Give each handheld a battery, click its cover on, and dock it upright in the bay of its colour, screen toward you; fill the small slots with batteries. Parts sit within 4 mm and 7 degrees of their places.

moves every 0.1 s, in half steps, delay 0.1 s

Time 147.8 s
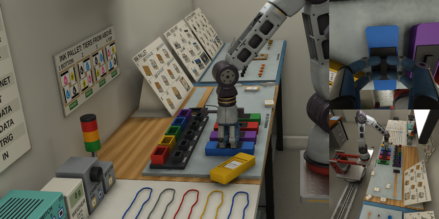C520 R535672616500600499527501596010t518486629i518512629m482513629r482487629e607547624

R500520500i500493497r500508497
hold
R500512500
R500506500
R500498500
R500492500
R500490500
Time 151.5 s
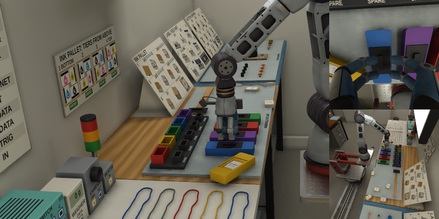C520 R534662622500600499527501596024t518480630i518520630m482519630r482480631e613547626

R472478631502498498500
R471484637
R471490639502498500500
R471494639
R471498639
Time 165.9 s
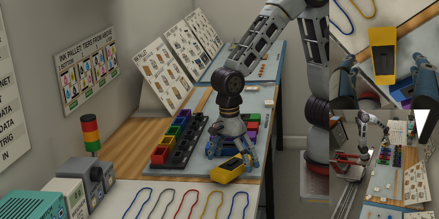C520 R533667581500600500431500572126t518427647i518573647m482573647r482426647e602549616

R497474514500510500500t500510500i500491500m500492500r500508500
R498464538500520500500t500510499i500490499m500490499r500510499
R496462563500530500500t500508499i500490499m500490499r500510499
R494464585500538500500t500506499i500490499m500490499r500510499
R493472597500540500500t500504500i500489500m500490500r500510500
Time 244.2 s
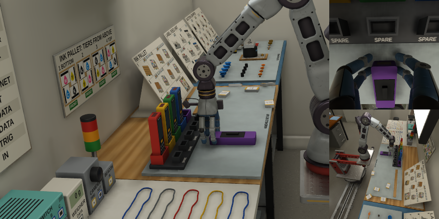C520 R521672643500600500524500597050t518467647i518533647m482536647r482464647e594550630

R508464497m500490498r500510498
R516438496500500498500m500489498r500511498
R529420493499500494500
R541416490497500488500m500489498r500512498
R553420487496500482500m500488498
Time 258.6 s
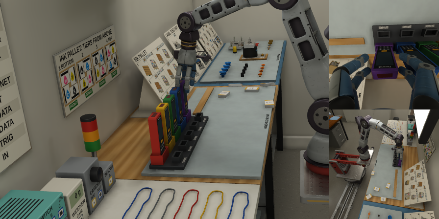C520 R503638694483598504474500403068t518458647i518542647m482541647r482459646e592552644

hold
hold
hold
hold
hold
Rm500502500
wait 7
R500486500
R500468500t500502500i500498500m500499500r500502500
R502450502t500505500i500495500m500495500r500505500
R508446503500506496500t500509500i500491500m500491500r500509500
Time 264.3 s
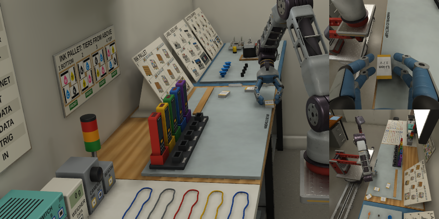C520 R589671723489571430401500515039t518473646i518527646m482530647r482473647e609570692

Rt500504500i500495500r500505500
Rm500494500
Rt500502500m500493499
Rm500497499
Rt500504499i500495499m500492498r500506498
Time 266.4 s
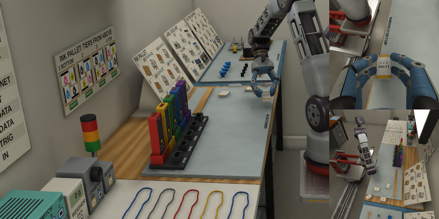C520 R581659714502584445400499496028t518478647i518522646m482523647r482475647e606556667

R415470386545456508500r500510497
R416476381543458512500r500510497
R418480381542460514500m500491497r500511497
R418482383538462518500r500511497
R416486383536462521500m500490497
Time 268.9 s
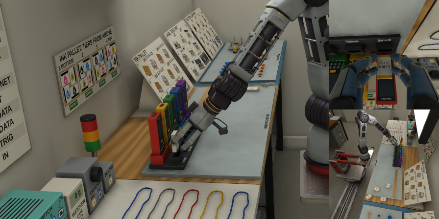C520 R495657603434573517474499403028t518478647i518522646m482524647r482477647e603548618

Rr500516494
hold
Rm500481494r500517494
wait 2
R502502498500498500500
R504504496m500480493r500518494
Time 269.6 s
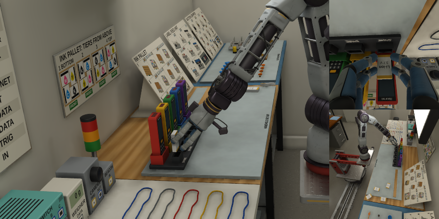C520 R495657603434573517474499403028t518478647i518522646m482524647r482477647e603548618

R504506496
R504508496
R502510498m500479493
R500510500
R500512500r500519494
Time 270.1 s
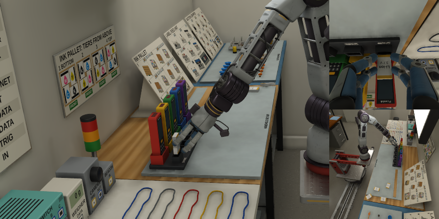C520 R496659602434573517475499403028t518478647i518522646m482524647r482477647e602549618

R500514500
R500514500m500478493r500519493
R498514500
R500514500r500520493
R500514500m500478492
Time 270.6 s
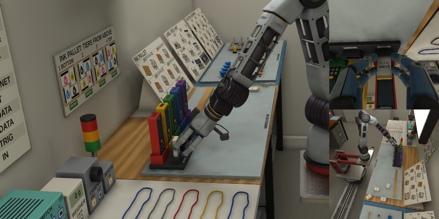C520 R496663602434573517475499403028t518478647i518522646m482523647r482476647e599549617

R500514500
R498514500r500521493
R498512500
R500506500
Rr500522492
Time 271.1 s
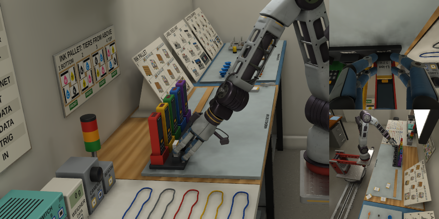C520 R495666602434573517475499403028t518478647i518522646m482523647r482476647e596550616

R500500500m500477491
hold
hold
R500500500r500523492
Rt500496500i500504500m500481492r500519492
Rt500493500i500507500m500485493r500515493
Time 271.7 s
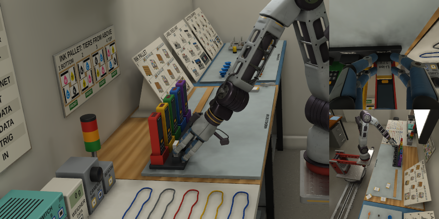C520 R496666602434573517475499403029t518478647i518522646m482523647r482476647e596550616

Rt500490500i500510500m500490494r500511494
Rt500491500i500509500m500493495r500507495
Rm500495497r500506497
Rm500496498r500504498
Rm500498499r500502499
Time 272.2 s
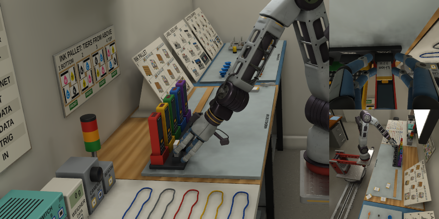C520 R495666602434573517475499403051t518466647i518533646m482524644r482475644e596550616

Rm500499500r500501500
Rm500501500r500499500
Rm500503501r500497501
R500492500m500504501r500496501
R500478500m500505502r500494502
R502464500m500503502r500497502
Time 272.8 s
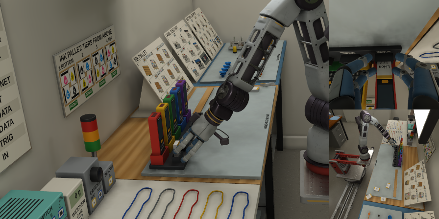C520 R495665602434573517475499403052t518466647i518533646m482528645r482472645e598550616

R506454501t500504499i500494499m500496500r500504500
R511456513499512494500t500501500i500499500m500501500r500500501
R519462530495528486500t500502500i500498500m500499500r500502500
R526472544492542479500m500503501r500497501
R541476568485558471500r500498500
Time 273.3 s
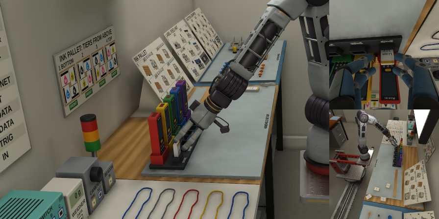C520 R498655606440577523463499407047t518468646i518531646m482529646r482471647e606548620

R551480594479572466500
R559480615473580466500m500501500
R562484621469580469500
R562488625467576475500
R562492627466574479500
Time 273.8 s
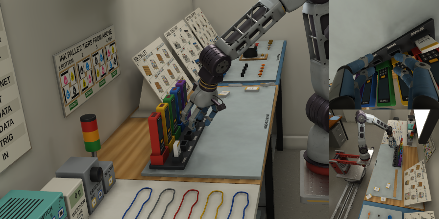C520 R513650631480594528416498446046t518469646i518531646m482531647r482469647e609547625

R561494631466572485500
R561496631465572489500
R563498631465570495500
R563500629466568499500
R563500629466566503500
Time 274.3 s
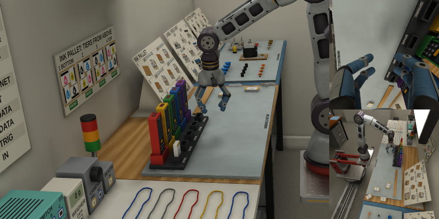C520 R529649663499600503400499504046t518469646i518531646m482531647r482469647e610547631

R563502629467566507500
R563502629469566511500
R565504628471566513500
R565504628473564517500
R565506628476564520500
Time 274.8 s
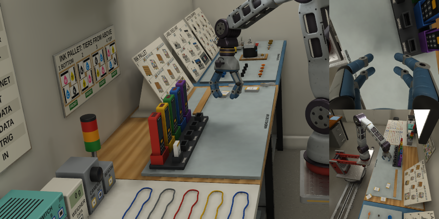C520 R544650694484596478419500558046t518469646i518531646m482531647r482469647e608549644

R564508626478564524500
R564508624480564526500
R562510625485564528500
R562510625489562529500
R562512623491562531500
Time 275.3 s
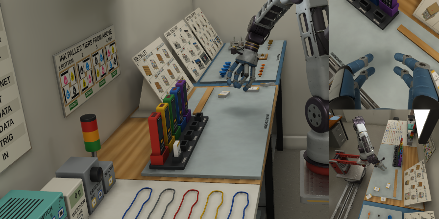C520 R560651726450584480462500593046t518469646i518531646m482531647r482469647e613553661

R560514623495562533500
R558518623499562532500
R556520621501562532500
R553524617505560532500
R547530614507554527500
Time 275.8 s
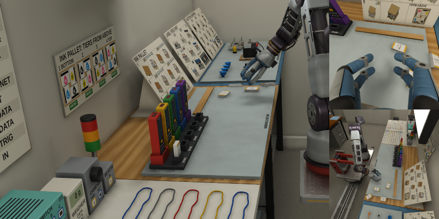C520 R574655758426566511515501599046t518469646i518531646m482531647r482469647e622559676

R533534595506536518500
R519534571
R506526542
R500520520
R496510504
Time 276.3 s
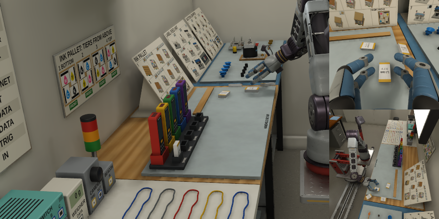C520 R581662777423557528534501594046t518469646i518531646m482531647r482469647e625566687

R496506500
hold
hold
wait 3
R502504498
R502512496
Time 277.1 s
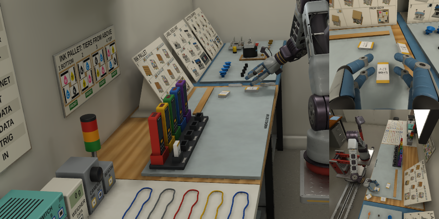C520 R580663777423557528535500594046t518469646i518531646m482531647r482469647e624566687

R503518494500502500500
R503524492
R503524494
R502524498
R502520498
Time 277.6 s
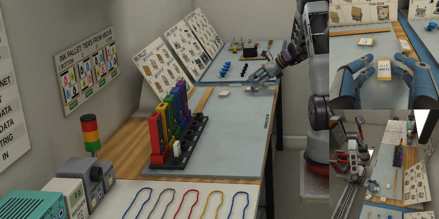C520 R581668776423557529535500594046t518469646i518531646m482531647r482469647e625567689

R500516500
R500510500
hold
hold
Rt500501500i500499500m500498500r500502500
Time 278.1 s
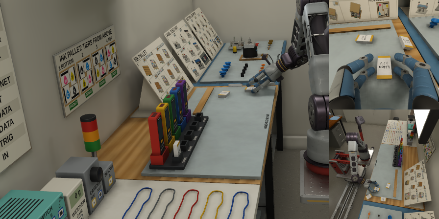C520 R581671776423557529535500594046t518469646i518531646m482531647r482469647e625568690

Rt500505500i500496500m500495500r500505500
hold
Rt500505500i500496500m500495500r500505500
Rt500504500i500496500m500495500r500505500
Rt500504500i500496500
Rt500503500i500496500m500499500r500501500
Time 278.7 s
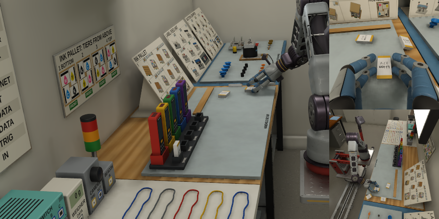C520 R581671776423557529535500594033t518476646i518525646m482525647r482475647e625568690

Rt500502499i500497499m500494498r500505498
Rt500504499i500493498m500489497r500511497
Rt500507498i500490497m500485496r500514496
Rm500486496r500514496
hold
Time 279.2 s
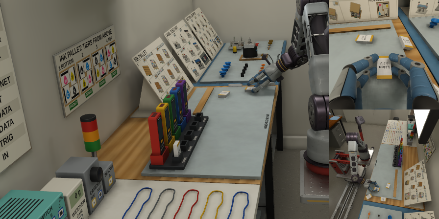C520 R581671776423557529535500594016t518483645i518515644m482524647r482476646e625568690

Rt500495502i500507503m500498500r500502500
R500498500r500503500
Rm500497500
R500498500r500505500
R500498500m500495499
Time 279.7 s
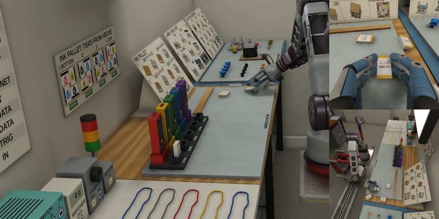C520 R581671776423557529535500594027t518479646i518522647m482525647r482475647e625568690

Rr500506499
R500498500m500494499
Rr500506498
Rm500493498r500507498
hold
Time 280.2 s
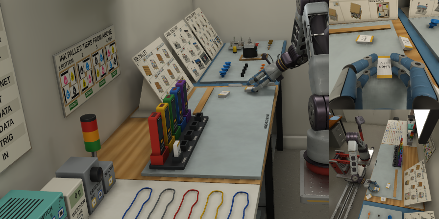C520 R581670776423557529535500594028t518478647i518522647m482525647r482476647e625568690

Rm500492498r500507498
R500494500m500492498r500508498
R500482500
R499466490499492494500m500491498
R498454474497474488500m500491497r500509497
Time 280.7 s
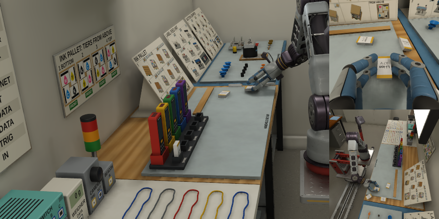C520 R581667775424558527534500594028t518478647i518522647m482524647r482476647e625567688

R487446447496450478500m500490497
R470450420497428468500
R454456398500416462500m500490497r500510497
R445466389504412461500m500489497
R441470383509414463500r500511497
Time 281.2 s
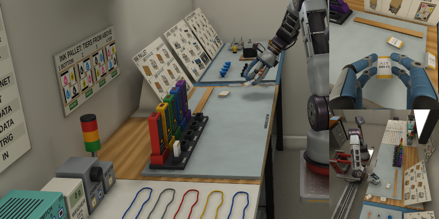C520 R573656754438577486476499597028t518478647i518522647m482524647r482476647e618562680

R434474380513416465500
R432478378517418468500m500488497
R432482378522420474500r500512497
R432484378524422478500
R432486376526424481500m500487496
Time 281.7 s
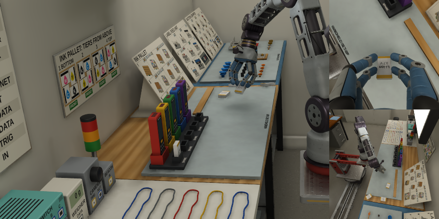C520 R558651724477593470419499559028t518478647i518522647m482524647r482476647e606554663

R432488376529426485500r500513496
R434488376531426489500
R434490378531426493500m500486496
R434492378530428497500r500514496
R434494378530428501500
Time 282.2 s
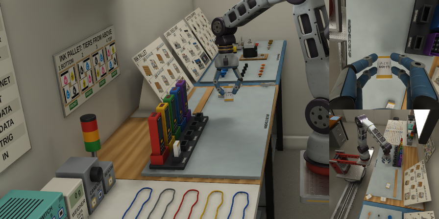C520 R541649693500600491400500498028t518478647i518522647m482524647r482476647e605549641

R434494378529430505500
R436496378527430511500m500485496r500515496
R436498380525430514500m500485495r500515495
R436500380526430518500
R436502380524430520500m500484495r500516495
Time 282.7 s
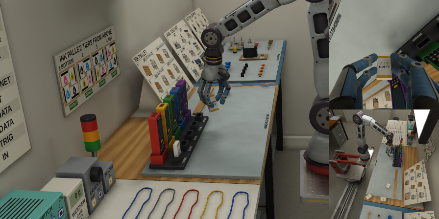C520 R525648664490598514420501441028t518478647i518522647m482524647r482476647e613547629

R436504380520432524500
R434508382516432525500
R437512387512434525500r500517495
R438518393508438525500m500483495
R445522409506454520500
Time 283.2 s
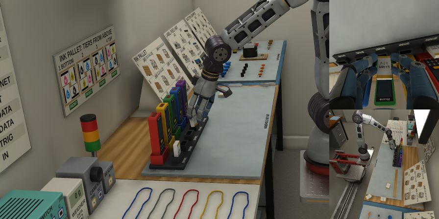C520 R508650634462591515465501406028t518478647i518522647m482524647r482476647e614547626

R455526432
R470526459498494504500m500482494r500518494
R482520484
R493512495
hold
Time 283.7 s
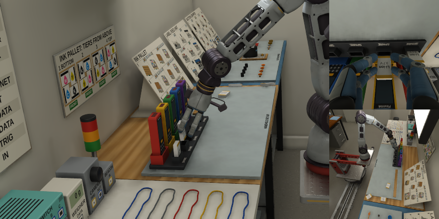C520 R501656624456589511475500403028t518478647i518522647m482524647r482476647e607547624

Rm500481494r500519494
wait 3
Rm500480493r500520493
hold
hold
R500502502
R498504502m500479493r500521493
R498504502
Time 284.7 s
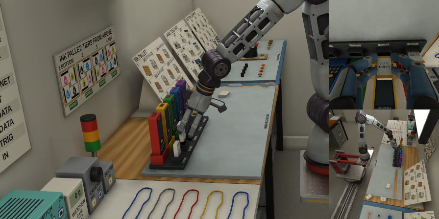C520 R501656624456589511475500403028t518478647i518522647m482523647r482476647e607548624

R500504502
R500508500
R500512500m500478492r500522492
R500514500
R502514500
